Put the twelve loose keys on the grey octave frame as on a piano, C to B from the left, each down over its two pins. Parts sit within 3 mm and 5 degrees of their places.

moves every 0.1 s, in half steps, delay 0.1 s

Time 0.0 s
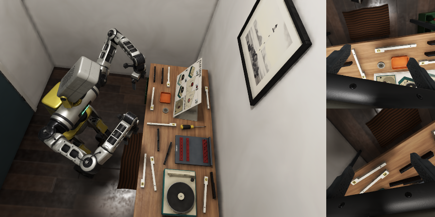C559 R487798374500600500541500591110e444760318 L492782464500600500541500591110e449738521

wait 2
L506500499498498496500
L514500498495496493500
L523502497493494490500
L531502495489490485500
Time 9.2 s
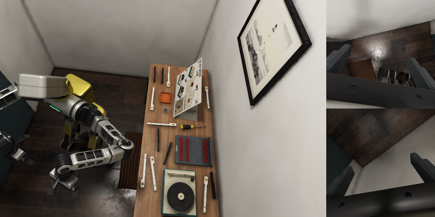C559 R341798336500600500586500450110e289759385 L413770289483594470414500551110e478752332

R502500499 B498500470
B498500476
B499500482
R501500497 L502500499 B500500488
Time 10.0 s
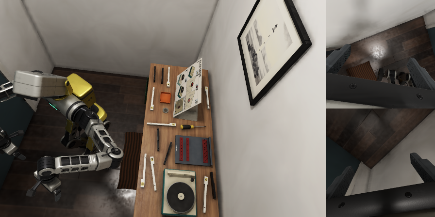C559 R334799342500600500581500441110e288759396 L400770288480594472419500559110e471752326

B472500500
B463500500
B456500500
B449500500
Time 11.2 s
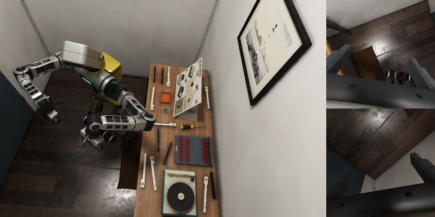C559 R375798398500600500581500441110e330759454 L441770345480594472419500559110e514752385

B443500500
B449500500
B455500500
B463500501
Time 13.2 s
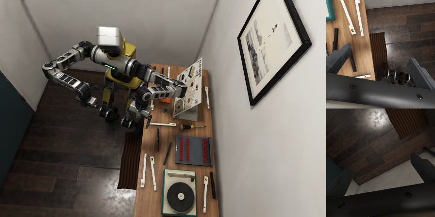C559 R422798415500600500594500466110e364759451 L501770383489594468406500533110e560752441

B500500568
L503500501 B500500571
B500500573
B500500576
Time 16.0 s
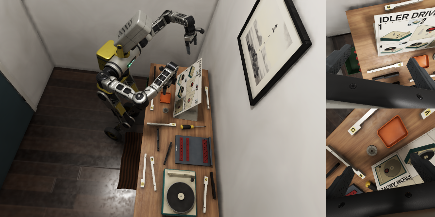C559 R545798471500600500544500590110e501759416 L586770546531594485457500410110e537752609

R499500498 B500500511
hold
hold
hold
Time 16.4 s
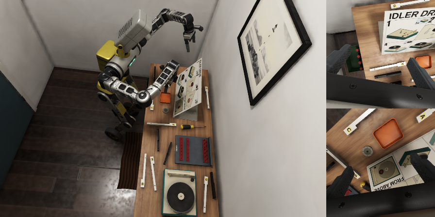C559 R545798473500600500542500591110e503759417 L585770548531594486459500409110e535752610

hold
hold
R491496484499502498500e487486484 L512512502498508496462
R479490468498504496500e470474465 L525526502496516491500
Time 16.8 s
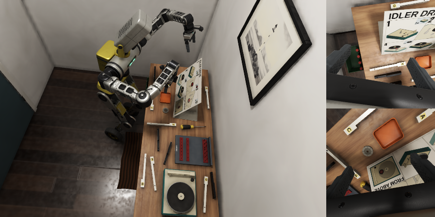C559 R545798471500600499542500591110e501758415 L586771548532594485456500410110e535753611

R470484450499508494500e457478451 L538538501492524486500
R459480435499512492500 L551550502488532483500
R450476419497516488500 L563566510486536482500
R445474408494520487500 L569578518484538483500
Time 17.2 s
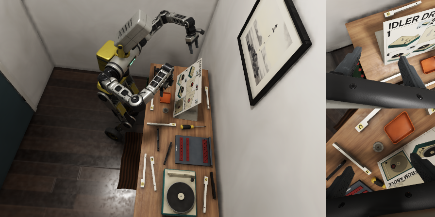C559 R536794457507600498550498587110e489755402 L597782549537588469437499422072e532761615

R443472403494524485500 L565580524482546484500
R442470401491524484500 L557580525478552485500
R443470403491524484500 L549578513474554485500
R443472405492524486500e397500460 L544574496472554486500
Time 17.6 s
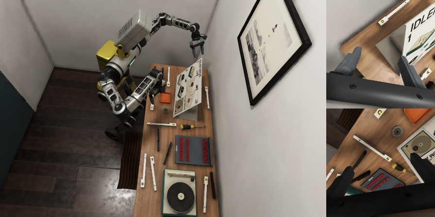C559 R523787436519598490564495576110e468755389 L610800553529577443412497452072e530768617

R443472403490524487500 L543572464473548488500
R440472402487524486500 L545570433476540491500
R440472402488524488500 L541566413482528493500
R443472405491522489500 L538558401487518495500
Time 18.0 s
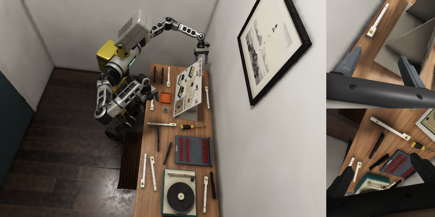C559 R510781414526594478577493564110e444757383 L619815541513563423402497481072e544770605

R448474416492518491500 L533552396491512495500e562524416
R454480430493514494500 L532550392492508497500
R468484446494508496500 L529548400494506496500
R476488460495506498500 L523548413495504498500
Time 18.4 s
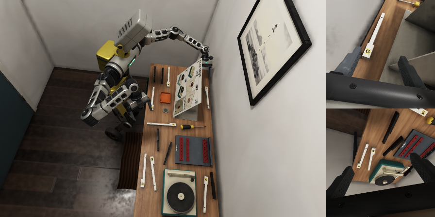C559 R500777398529591471582491556110e429762383 L626827518509558419401499489072e555777586

R486494478 L518544431
L511542450499500498500
R500500500 L506534473
L503526492
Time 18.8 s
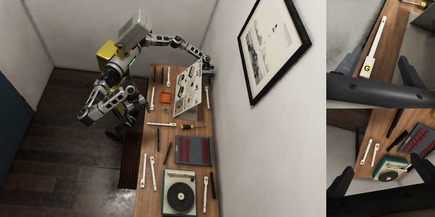C559 R498776395529591469583492555110e427762383 L629837507508556418401500490072e559784573

L501514497
hold
hold
hold
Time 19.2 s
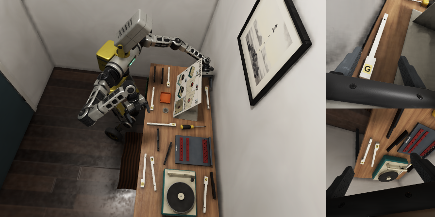C559 R498776395529591469583492555110e427762383 L629838507509556418401500489072e559785572

L500512500
L500526500
L499534498
L500536500
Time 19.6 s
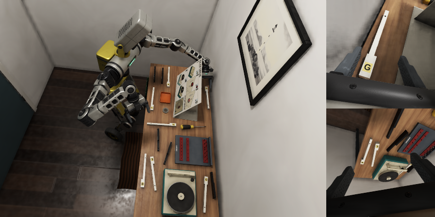C559 R498776395529591469583492555110e427762383 L629843507509556418401500489072e558788570

L500530500
L500522500
L500514500
hold
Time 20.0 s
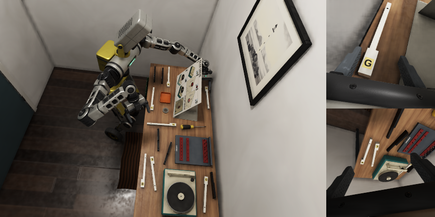C559 R498776395529591469583492555110e427762383 L629848507509556418401500489072e558792566

L500502500
L500500500499502498460
L500500500500502500460
L499500498498500501460
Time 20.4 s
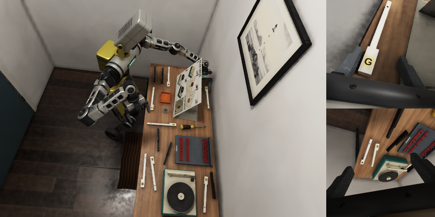C559 R498776395529591469583492555110e427762383 L629848507508556418400500490039e558792565

L502500499500498500461
L501500502
L501500502500500500500
hold
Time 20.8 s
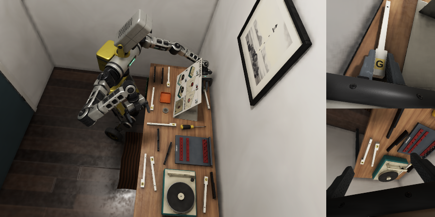C559 R498776395529591469583492555110e427762383 L629848507509556417401500490022e558792565

hold
hold
L500484500
L501466502
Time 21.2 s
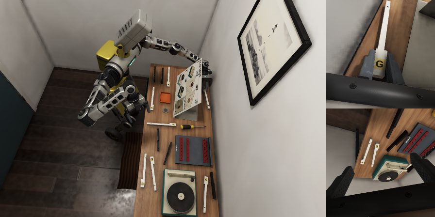C559 R498776395529591469583492555110e427762383 L629847507508556417401500490022e558792566

L499448513
L498436531
L498426560
L497424584e489450566
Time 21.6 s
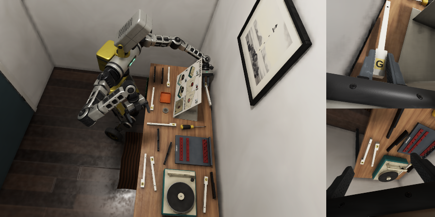C559 R498776395529591469583492555110e427762383 L629831517509556418401500489022e557783578

L497424593
L496422591
L495414579
L493402564
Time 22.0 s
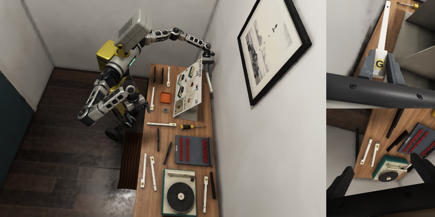C559 R498776395529591469583492555110e427762383 L628815534509556418401500489022e553773591

L489392546
L489386531
L485384515
L476384500
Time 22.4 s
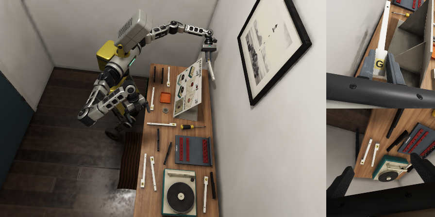C559 R498776395529591469583492555110e427762383 L626791541508556418401500490022e549764597

L456396480e473460529
L437412464
L418438451
R500498500 L407464442
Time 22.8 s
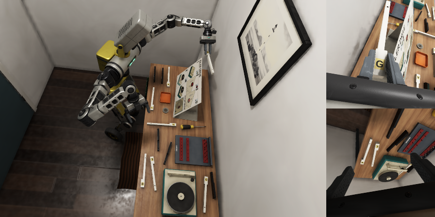C559 R498776395529591469583492555110e427762383 L612771534509556418401500489022e542758605

L402484436
L401496432
L401504432
L405504437
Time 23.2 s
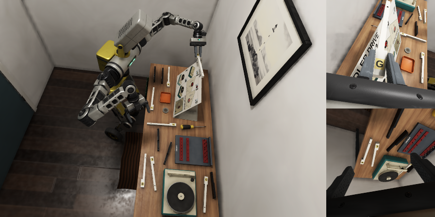C559 R498776395529591469583492555110e427762383 L588770518509556418401500489022e535760612

L417504444
L429504452e492492506
L447502464
L462500473
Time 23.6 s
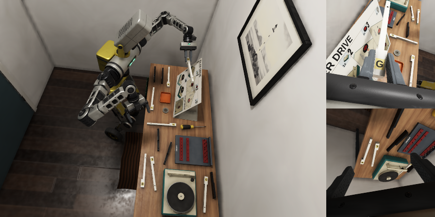C559 R498776395529591469583492555110e427762383 L574771508509556418401500489022e534760614

L478502485
hold
hold
hold
B500500498
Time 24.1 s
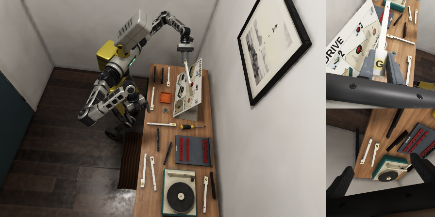C559 R498776395529591469583492555110e427762383 L572771507508556418401500490022e534759613

B500500493
B500500485
B500500477
B500500469
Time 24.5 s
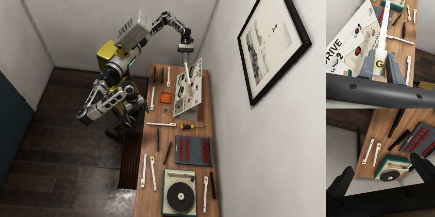C559 R495776394528591468585492552110e422762384 L572771503506556417400500493022e538759610

R497500499 L499500498 B500500462
B500500455
B500500449
B500500443
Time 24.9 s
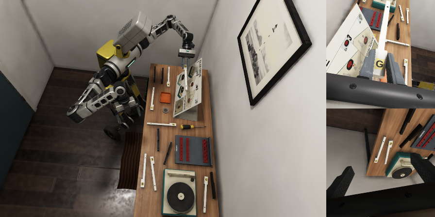C559 R479776389524591465591492541110e404763390 L570771488495556417400500506022e551759597

B500500438
L499498498 B500500433
B500500428
B500500425
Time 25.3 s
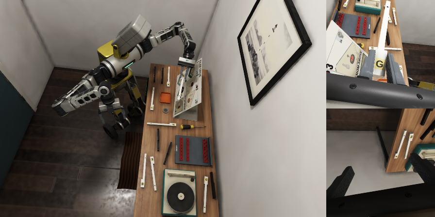C559 R455776387517591461597492522110e380763402 L563771465479556420403500525022e566759575

L500500500 B500500423
R498500501 B500500421
B500500419
R500500500500502500500 B500500419
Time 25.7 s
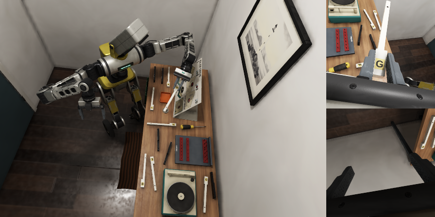C559 R424776390507591458600492498110e356763423 L548771440460556427412500548022e578759545

R500500500 B500500419
B500500420
B500500422
B500500426
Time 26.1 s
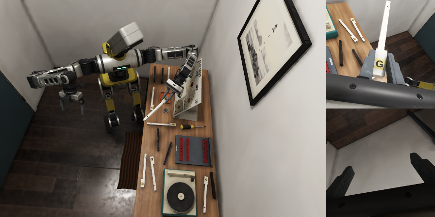C559 R395776401496591458596491472110e337763450 L527771418443556440427500568022e583759513

L500500500498500501500 B500500429
B500500433
B500500437
L501498502 B500500442
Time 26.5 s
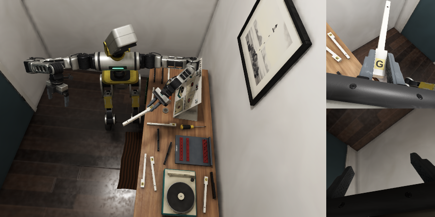C559 R370776418486591460586491450110e327763475 L503771403431556455445500584022e580759486

B500500449
R502500499 B500500455
L502500499 B500500462
B500500469
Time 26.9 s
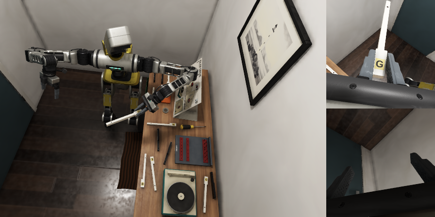C559 R358776429481591462579491439110e323762493 L488771397425556464457500590022e575759468

B500500477
R500500500500498500500 L503500501 B500500484
R501500497 B500500492
B503500498
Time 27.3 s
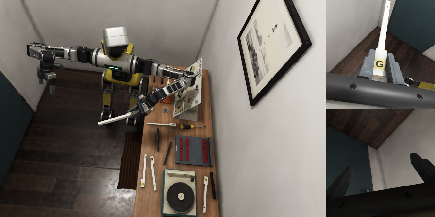C559 R353776435479591463576491435110e322763500 L481771395423556469463500593022e573760461

B509500501
B518500501
B528500500
B537500499
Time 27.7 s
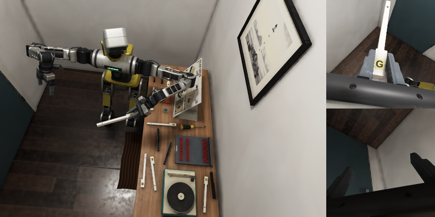C559 R353776430479590463576491435110e321763493 L481771390423556469462500593022e572760454

B544500500
B550500500
B556500500
B561500500
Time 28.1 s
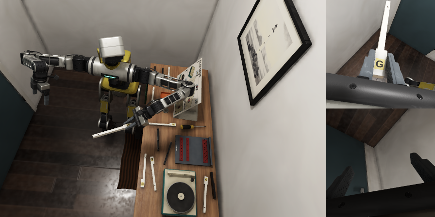C559 R350776409479590463576491435110e317762471 L477771370423556469463500593022e569760433

B564500500
B566500500
B567500500
B567500500
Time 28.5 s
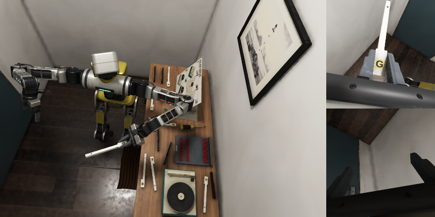C559 R345776381479591463576491435110e313762442 L473771341423556469463500593022e564760403

B566500500
B564500500
B559500500
B554500500
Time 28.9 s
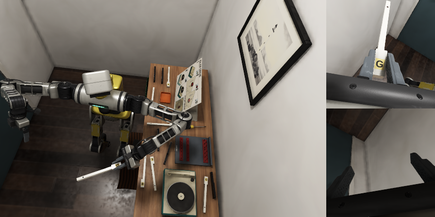C559 R341776352479591463576491435110e309762414 L469771312423556469463500593022e560760375

B548500500
B541500500
B533500500
B525500500
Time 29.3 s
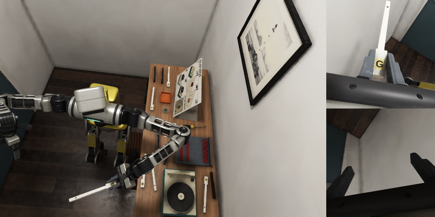C559 R338776331479591463576492435110e306762395 L466771292423556469463500593022e557760357

B517500500
hold
B501500504
B499500511
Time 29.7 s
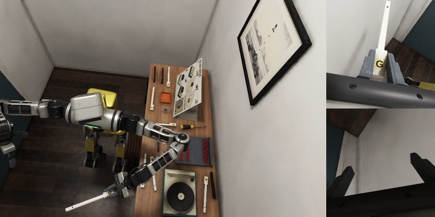C559 R337776325479591463576492435110e305762390 L465771286423556469463500593022e556760353

B500500520
L502500499 B501500529
R502500499 B501500538
B500500545
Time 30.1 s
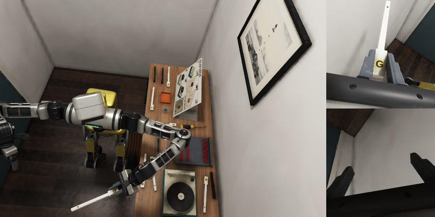C559 R344776317482591462581491442110e307762379 L475771289426556462454500589022e560760364

R502500499 B500500552
B500500559
L502500499 B500500565
L503500501 B500500569
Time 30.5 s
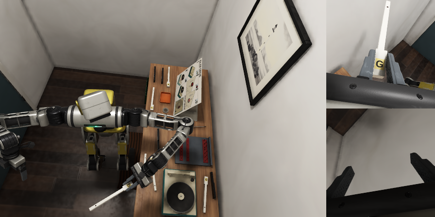C559 R358776304488591459589491455110e313762356 L492771297433556451441500581022e565760387

B500500573
B500500577
B500500579
R502500499 B500500579
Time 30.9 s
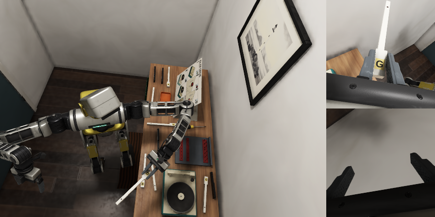C559 R383776289498591458597491477110e328762329 L515771313446556437424500565022e565760418

B500500579
R500500500 B500500579
B500500577
B500500573
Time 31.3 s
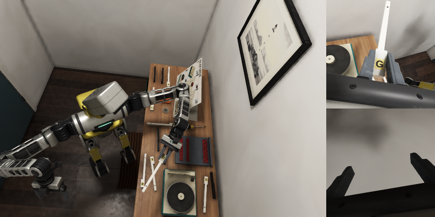C559 R413776279508591459600492501110e349762304 L535771335463556426411500545022e558760449

B500500569
B500500564
B500500558
R498500501 B500500552
